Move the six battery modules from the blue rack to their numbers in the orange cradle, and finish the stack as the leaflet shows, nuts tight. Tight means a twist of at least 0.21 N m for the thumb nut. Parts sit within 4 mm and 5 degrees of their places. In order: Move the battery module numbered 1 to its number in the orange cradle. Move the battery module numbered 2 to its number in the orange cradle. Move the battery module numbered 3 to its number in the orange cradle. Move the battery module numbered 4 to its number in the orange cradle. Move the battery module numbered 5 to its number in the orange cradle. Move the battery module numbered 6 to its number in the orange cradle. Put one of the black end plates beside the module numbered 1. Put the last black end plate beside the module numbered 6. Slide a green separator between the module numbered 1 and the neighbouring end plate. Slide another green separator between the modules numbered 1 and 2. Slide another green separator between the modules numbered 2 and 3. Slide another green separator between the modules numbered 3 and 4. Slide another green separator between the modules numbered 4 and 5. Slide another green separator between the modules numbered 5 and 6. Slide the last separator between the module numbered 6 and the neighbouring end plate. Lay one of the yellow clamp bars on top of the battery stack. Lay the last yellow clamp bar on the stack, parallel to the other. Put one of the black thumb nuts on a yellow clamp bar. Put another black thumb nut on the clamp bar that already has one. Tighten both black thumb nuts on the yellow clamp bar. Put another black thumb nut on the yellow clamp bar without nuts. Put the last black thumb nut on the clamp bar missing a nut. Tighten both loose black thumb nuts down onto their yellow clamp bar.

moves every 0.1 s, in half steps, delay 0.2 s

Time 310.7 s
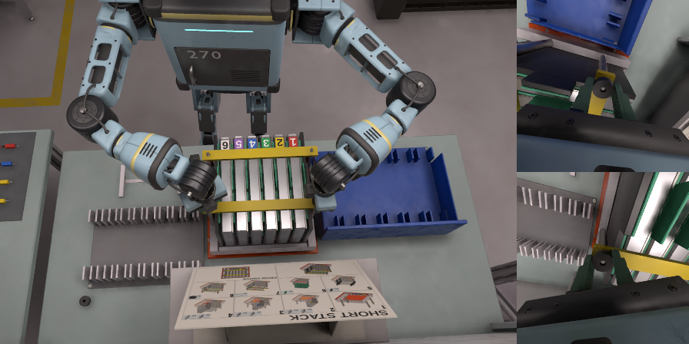C569 R471781333501600499596499529030e404729373 L547781337501600500490500401031e601730391

R496500498499612502500 L500500500500610500500e502494501
R496500498499612502500 L500500500500612500500
R498500499500612500500 L500500500501612498500
R498500499500610500504e500502500 L498500499501610498500
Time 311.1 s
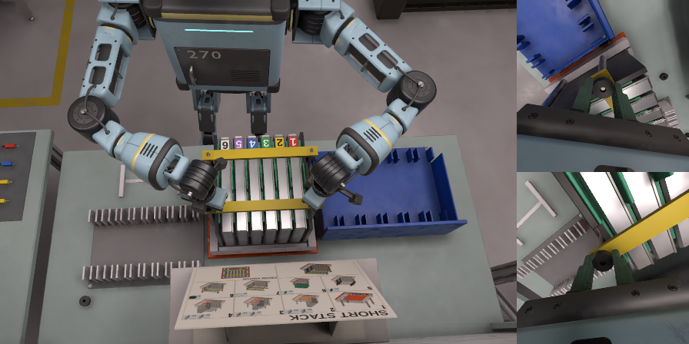C569 R471781332501600499586498449029e404730373 L547781337500600500420500440031e601729392

R498500499500610500500 L498500499500610500500
R498500499500610500500 L498500499500612500500e501492498
R498500499500610500500 L498500499498612499500
R498500499500610500500 L496500498498612499500
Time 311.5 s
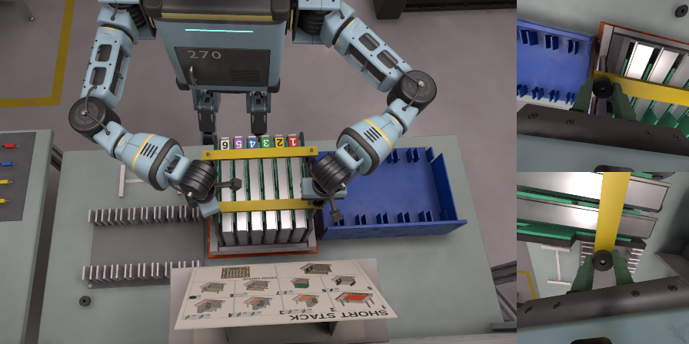C569 R470781332501600499523499403029e405732373 L548781337500600500401500517031e601729391

R498500499500610500500e501506503 L496500498498610499500
R498500499500610500500 L496500498499612497500
R498500499500612500500 L496500498499612497500
R498500499500612500500 L496500500500612500500e501494498
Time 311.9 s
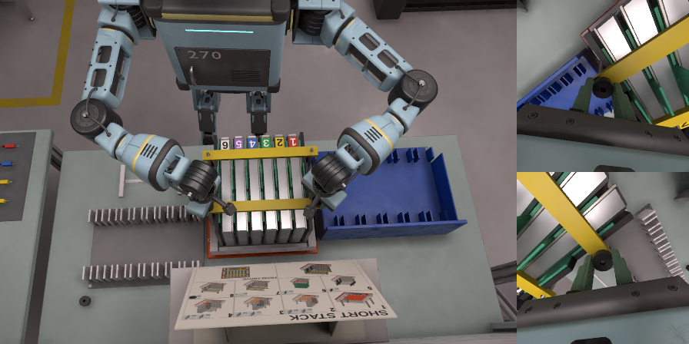C569 R470781332501600499444500417029e405733373 L548781337501600500446500584031e601728391

R498500499500608500500e500506500 L496500500500610500500
R498500499500610500500 L496500500500612500500
R498500499500610500500 L496500500500612500500
R498500499500610500500 L495500502500610500500
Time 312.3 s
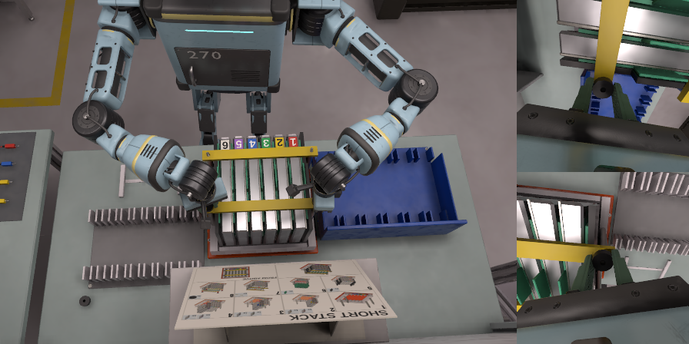C569 R470781332501600499401501484029e405736373 L548781337501600500525500597031e601727391

R498500499500610500500 L495500502500612500500e500494500
R498500499500610500500 L496500503500612500500
R498500499500610500500e502508501 L496500503500610500500
R498500499500610500500 L496500503500610500500
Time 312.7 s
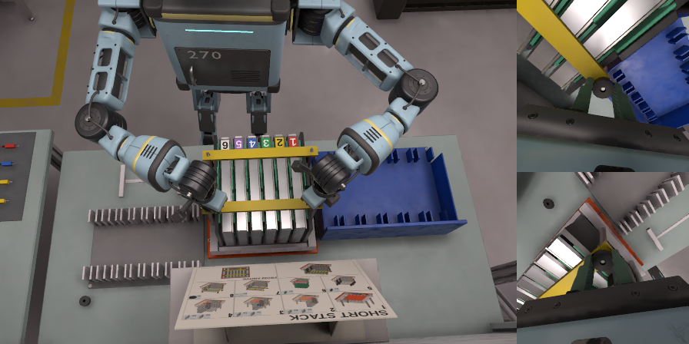C569 R470782332502600499421502561029e406739374 L548781337501600500588499547031e601727391

R498500499500610500500 L496500503501612498500
R498500499500608500500 L498500504501610498500e500494500
R498500499500602500500 L498500504501602498500
R500500500500566500500 L498500504501566498500
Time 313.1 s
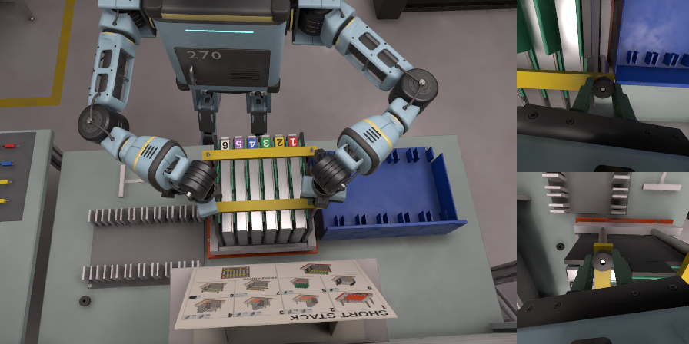C569 R470782332502600499490501599029e407742374 L547781337500600500595499469031e601727391

R500500500500524500500 L498500504500524500500
hold
hold
R500500500500498500510 L499500502501500498510
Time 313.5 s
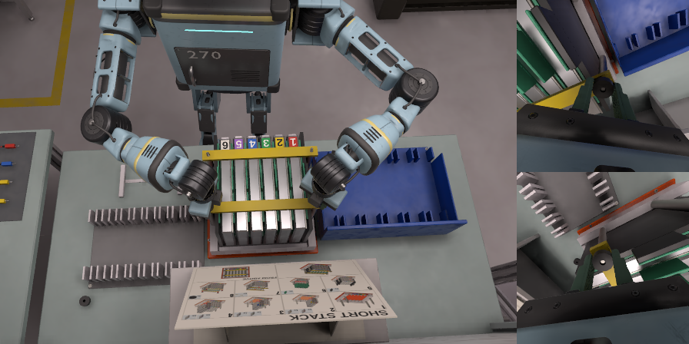C569 R470782332502600499520501598029e407743375 L547781337500600500582499442031e601726391

L499500502501500498508
hold
hold
R500500500500492500500 L500500500499492502500
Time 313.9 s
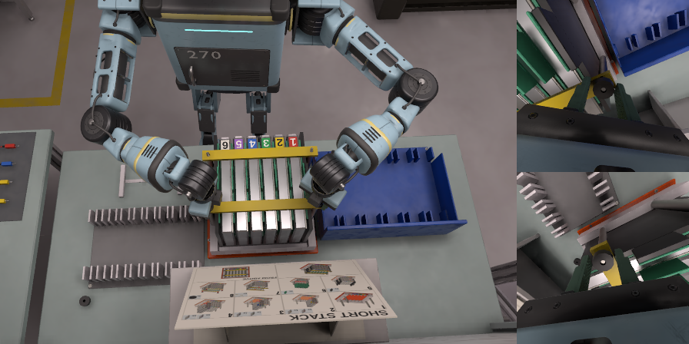C569 R470782332502600499519501598039e407743375 L547781337501600500581499442039e601726391

R499500502500456500500 L500500500499458502500
R499500502500414500500e493482496 L500500500500422500500
R500500500500394500500 L500500500500404500500
R499498497500392500500 L500500500500400500500e500498500
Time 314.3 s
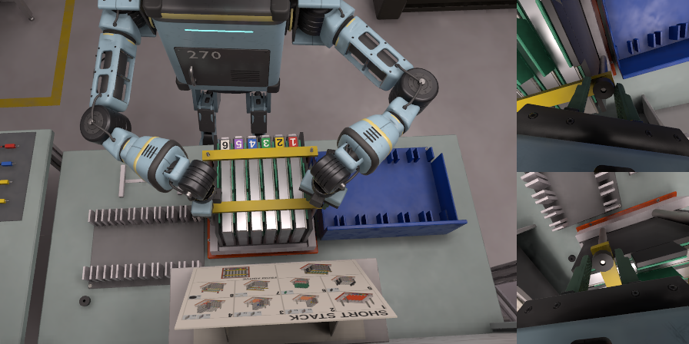C569 R470782333502600499486501599039e406741374 L547781337501600500595499469039e601727391

R500500500500392500500 L500500500500400500500
R500500500500392500500 L500498500500400500500
R500500500500390500500e495484497 L500500500500400500500
R498500499500390500500 L500502500500400500500
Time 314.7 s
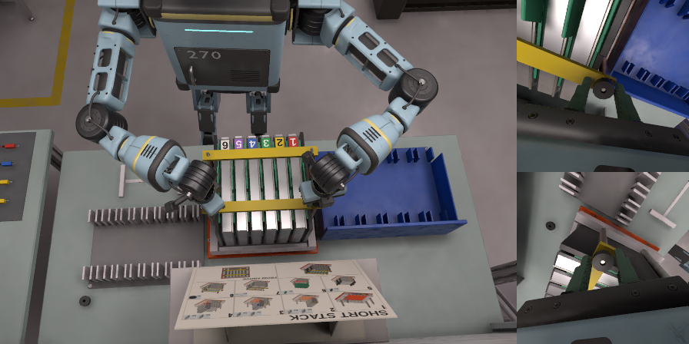C569 R470782332501600499419502558039e406739374 L547781337501600500591499542039e601727391

R500498500500390500500 L500500500500400500500e500498500
R500500500500390500500 L500500500500400500500
R500500500500392500500 L500498500499400502500
R500502500500390500500 L499502502500400500500
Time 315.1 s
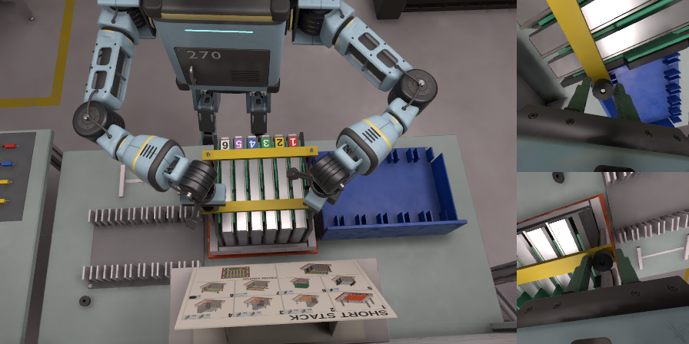C569 R470781332501600499402501480039e405736373 L547781337501600500538500592039e601727391

R500500500500390500500e496484498 L500500500500400500500e500498500
R498498499500392500500 L500500500500400500500
R498498499500390500500 L500498500499398502500
R500500500500390500500 L500500500499398502500
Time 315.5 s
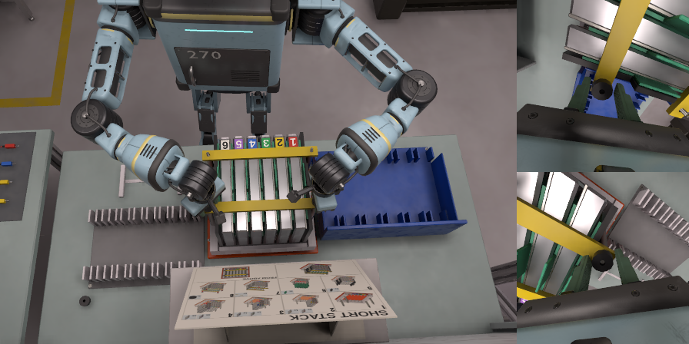C569 R470782332501600499447500415039e405733373 L547781337501600500466501594039e601728391

R500500500499390502500 L500500500500400500500
R500500500500390500500e498488499 L500502500502400501500e498498499
R502500501500390500500 L500500500500400500500
R500500500500390500500 L500498500500400500500
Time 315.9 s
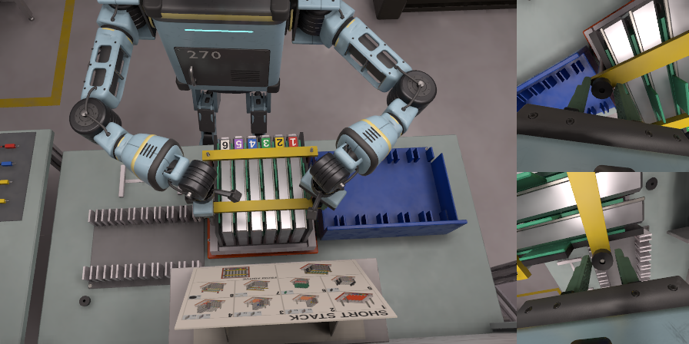C569 R470782332501600499526499403039e404732373 L547781337501600500411501545039e601729391

R500502500500392500500 L499502502499400502500
R500500500500392500500e498490499 L500500500499400502500
R500498500500390500500 L501498498500400500500
R500498500500390500500 L500500500500400500500e500496500
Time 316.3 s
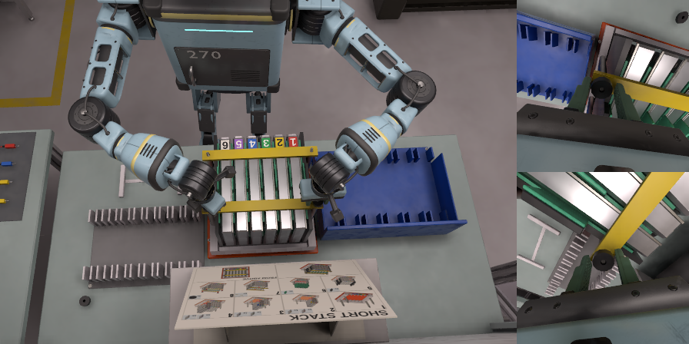C569 R470782332501600499588499452039e404730373 L547781337501600500404501472039e601730391

R500502500500390500500 L500502500500400500500
R500500500500390500500 L500500500500400500500
R500500500500392500500e498492499 L500500500499400502500
R500500500500398500500 L500500500499406502500
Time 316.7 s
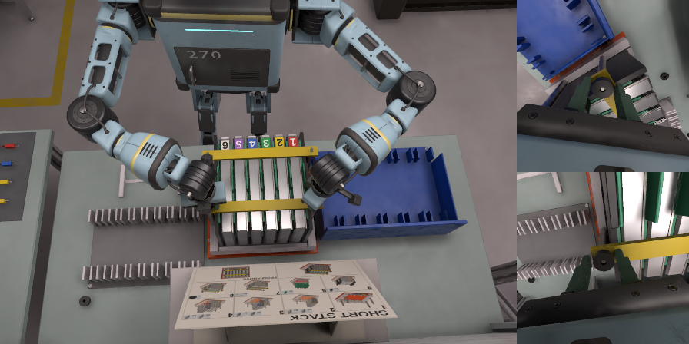C569 R470782332501600499595499532039e404729373 L547781337501600500448501415039e601730391

R500500500500434500500 L500500500500440500500
R500500500500476500500 L500500500
hold
hold
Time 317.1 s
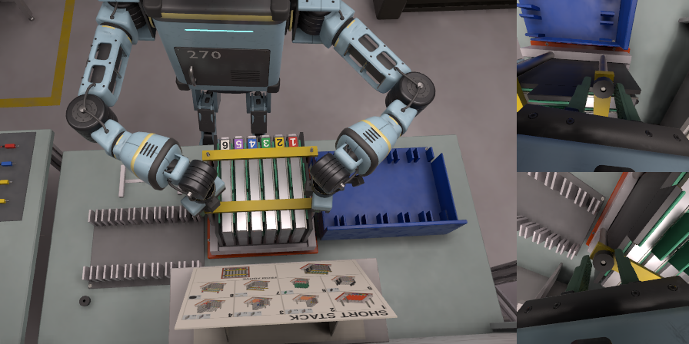C569 R470782332501600499568500573039e404728373 L547781337501600500491500400039e601731391

R500500500500500500484 L500500500500500500485
hold
hold
hold
hold
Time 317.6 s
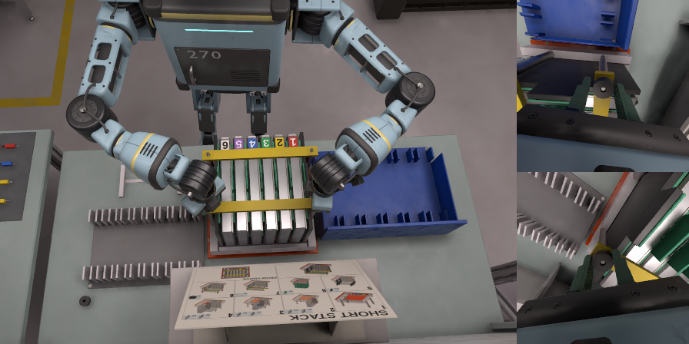C569 R470782332501600499568500573031e404728373 L547781337501600500491500400039e601731391

hold
R498500499500502500490
hold
R498500499500524500500 L500500500500524500490
R498500499500568500500 L500500500500564500500e502492501
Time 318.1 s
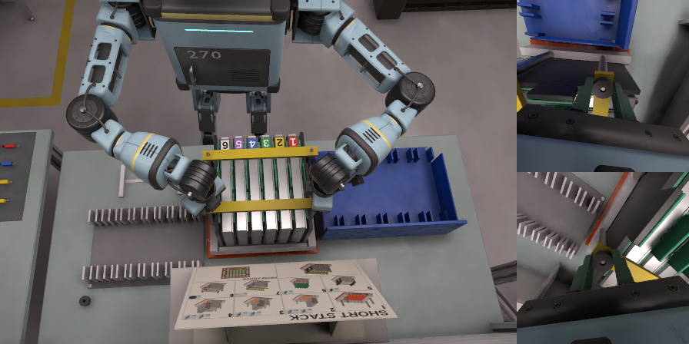C569 R470782332501600499569500573030e404728373 L547781337501600500491500400031e601731391

R498500499500600500500 L500500500500592500500
R498500499500612500500e500502500 L500500500500602500500
R498500499500614500500 L500500500500604500500
R498500499500612500500 L500500500500604500500
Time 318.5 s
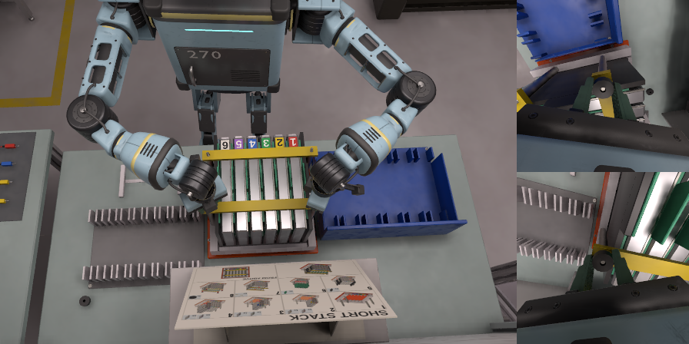C569 R471782332501600499596499529030e404729373 L547781337501600500444500417031e601730392

R496500498500614500500 L498500499501604498500e501494498
R496500498500612500500e498502499 L498500499501604498500
R496500498500612500500 L498500499500604500500
R496500498500614500500 L498500499500604500500
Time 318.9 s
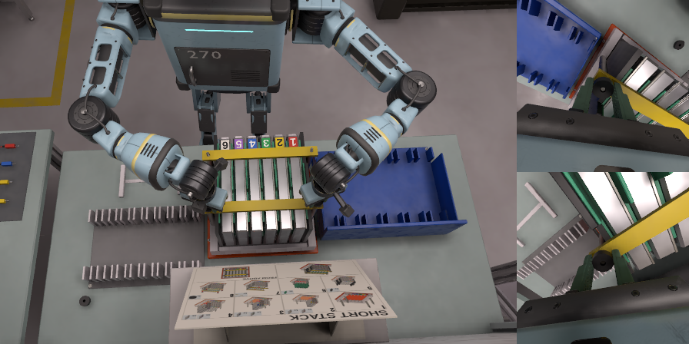C569 R471782332501600499586499448030e404730373 L547781337501600500402501479031e601729391

R496500498500612500500 L498500499500602500500
R496500498500612500500 L496500498500602500500e498494499
R496500498499612502500 L496500498498604499500
R498500499500614500500e502504501 L496500498498606499500
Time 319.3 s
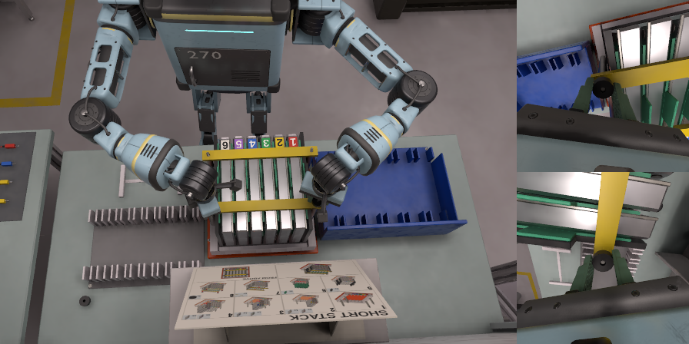C569 R471782332501600499521499402030e404732373 L548781337500600500415500553031e601729391

R500500500498612499500 L496500500500604500500
R501500498498612499500 L496500500500604500500
R501500498500612500500 L496500500500606500500e499494497
R499500497500610500504 L496500500498604499500
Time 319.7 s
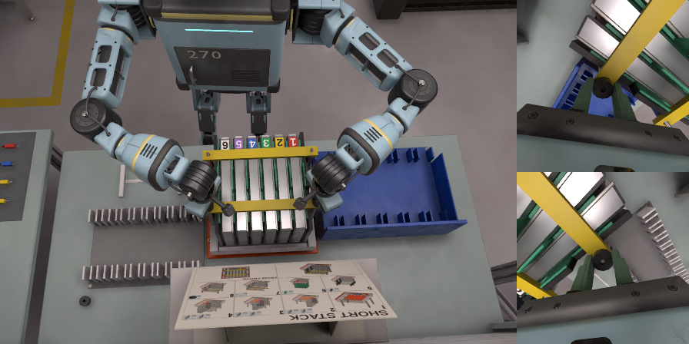C569 R470782333501600499441500419029e405734373 L548781337501600500477500597031e601728392

R499500497500612500500e502506501 L496500500498604499500
R499500497500612500500 L495500502500604500500
R499500497499610502500 L495500502500604500500
R499500497499612502500 L496500503500604500500
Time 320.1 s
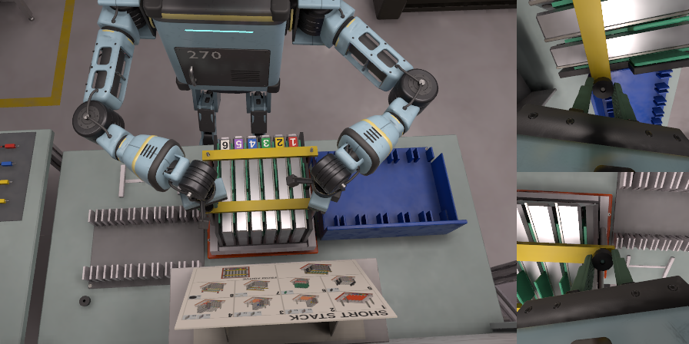C569 R470782333501600499401501489029e405736374 L548781337501600500551500586031e601727391

R499500497500612500500 L496500503500604500500e500494500
R497500496500610500500 L497500501500604500500
R496500498499586502500e500504500 L498500499500580500500
R496500498499546502500 L498500499500540500500
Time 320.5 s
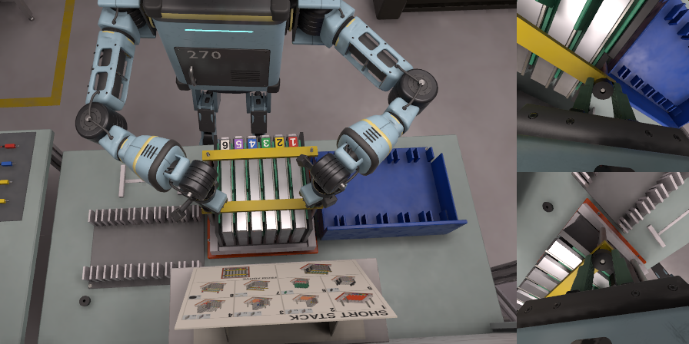C569 R471782333501600499424502565029e406739374 L547781337501600500596499526029e601727391

L498500499500512500500
L498500499500502500504
L498500499500502500500
hold
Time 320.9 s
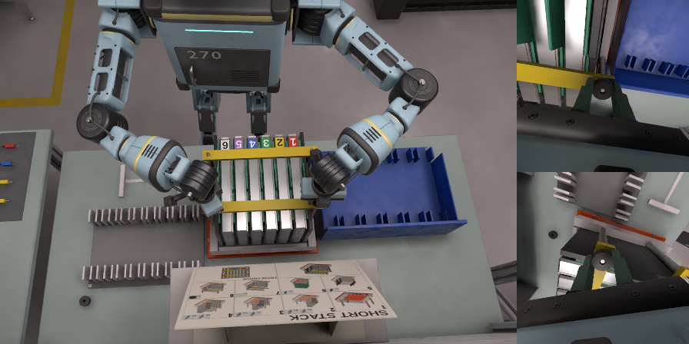C569 R471782332501600499446501584029e406739374 L548781337501600500600499500029e601727391

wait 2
R496500498500516500500 L498500499500516500500
R496500498500528500500 L498500499500528500500
R496500498500522500500 L498500499500522500500
hold
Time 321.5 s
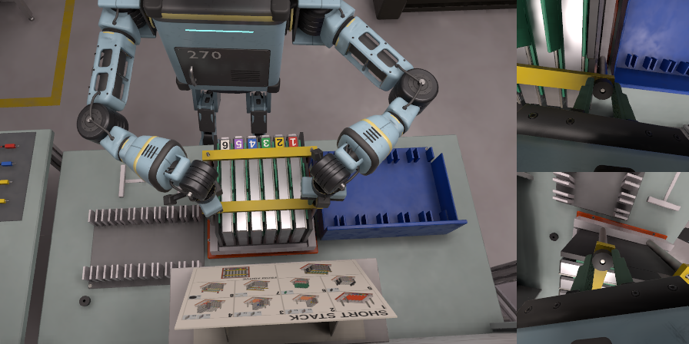C569 R471782332501600499455501589029e406740374 L548781337501600500600499491029e601727391

hold
R498500499500516500500
R498500499500528500500
R498500499500522500500
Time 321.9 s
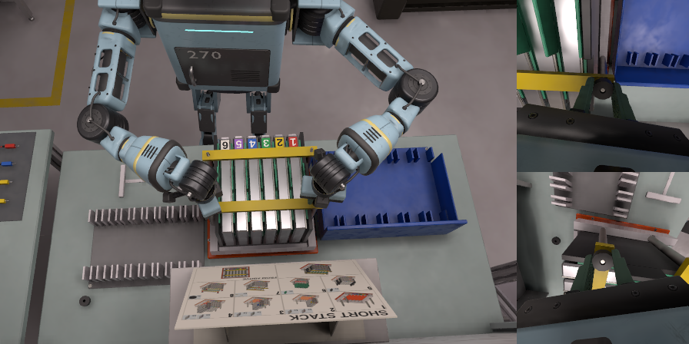C569 R470782332501600499461501592030e406740374 L548781337501600500599499488029e601727391

R500500500500510500490
hold
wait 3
R500500500500504500514 L497500501500502500515
hold
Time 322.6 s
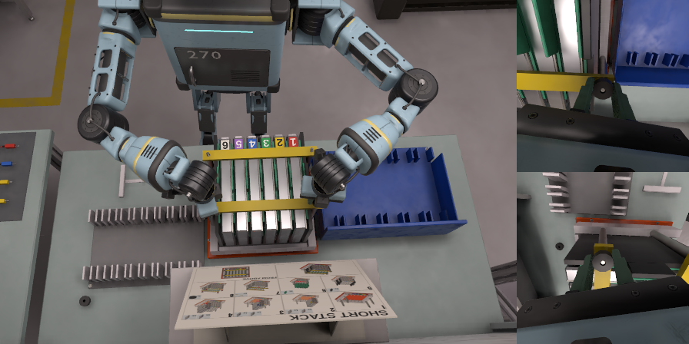C569 R470782332501600499469501595030e406740374 L548781337501600500599499487029e601727391

hold
hold
R500490500 L501490498
R500474500 L500474500
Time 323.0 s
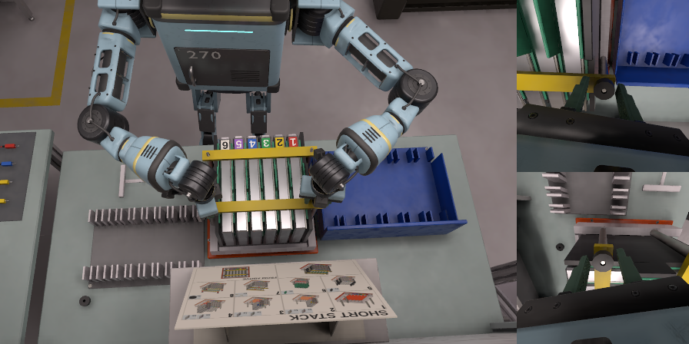C569 R470782332501600499471501596044e406740374 L547782337501600500599499486044e601727391

R500462496 L501462507
R499462488499500497500 L501464516
R492470485501502494500 L500468530
R481478488504508488500 L500470543e521482520
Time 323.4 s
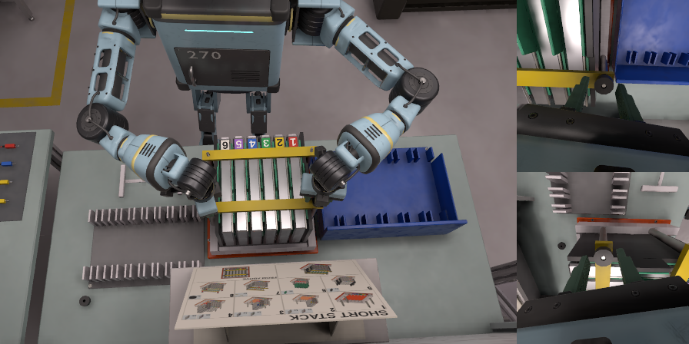C569 R470776331502600499471502596044e407737373 L547776338501600500599499486044e602725392

R469486499506512480500 L501470559
R456496515508516472500 L501470575
R450500526507518470500e411534532 L502470582
R451504533505518469500e408536542 L501474580
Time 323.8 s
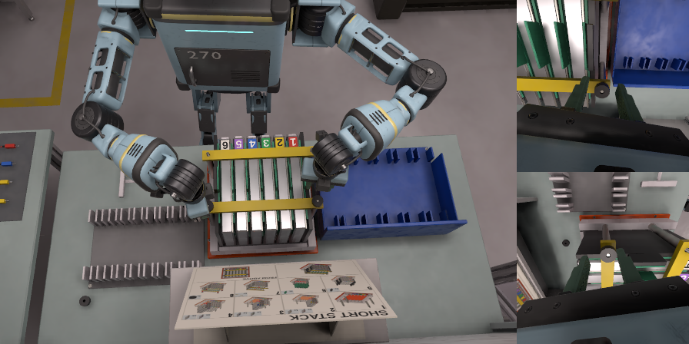C569 R465772330513599501477502597044e397740376 L547769349501600500599499486044e607722398

R455506533504514471500 L500480568
R465506529505512478500 L498484551
R477506517504508484500 L498490530
R490502506 L498494512
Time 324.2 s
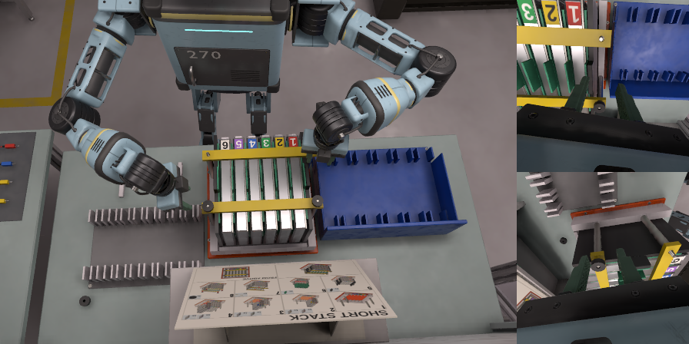C569 R455773337534594502489502599044e380747385 L547764364501600499599499486044e612720404

hold
hold
hold
B504502500
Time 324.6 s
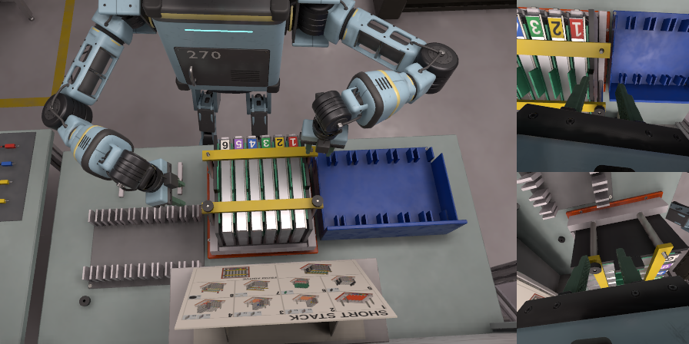C569 R453773338539592501492502600044e378748386 L547763367501600500599499486044e613720404

B514507502
B528515504
B540521506
B546524507
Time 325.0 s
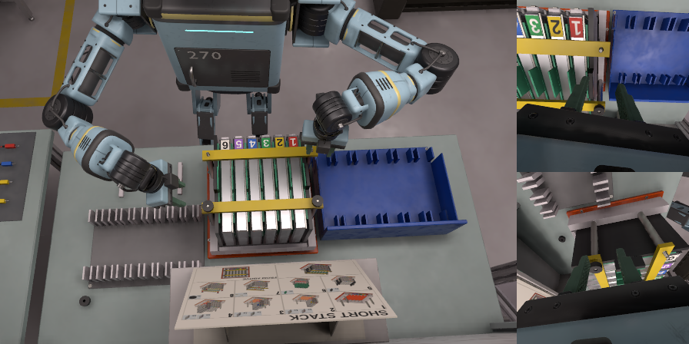C569 R455772336539592501492502600044e381748380 L548762365501600499599499487044e616720399

B543523507
B534518505
B519510503
hold
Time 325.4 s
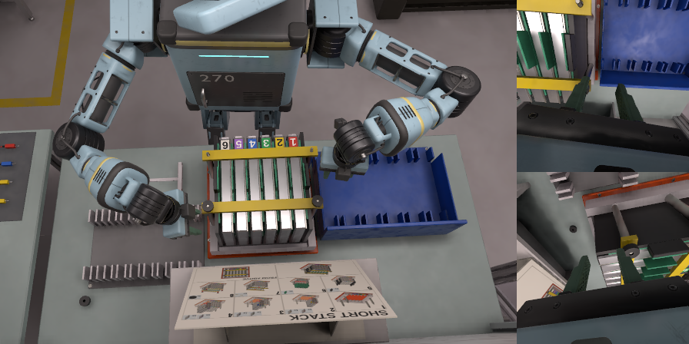C569 R467773314539592503490501599044e392748360 L561764345501600500599499489044e626720384

hold
hold
hold
hold
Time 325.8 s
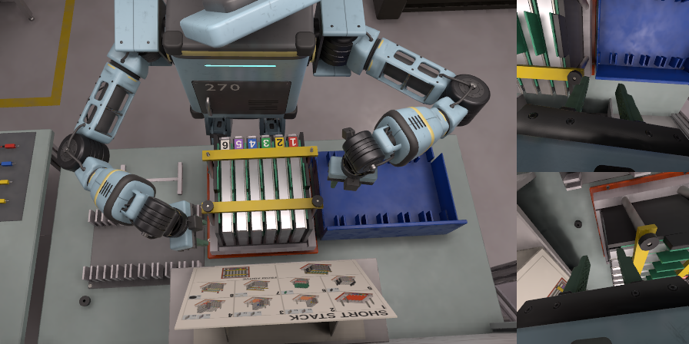C569 R469773313539592503489502599044e393748358 L562763344501600500599499489044e627720383

hold
hold
hold
R479488505501504494500
